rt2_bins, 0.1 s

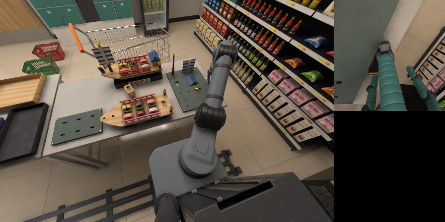R 563 -441 8, -4 -22 -97, 93 -37 5, 87. Base. Camera 5 148 727, 50 -16 -85, -30 -95 0

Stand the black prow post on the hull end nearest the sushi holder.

0 128 128 131 128 128 128 99 128 128 128
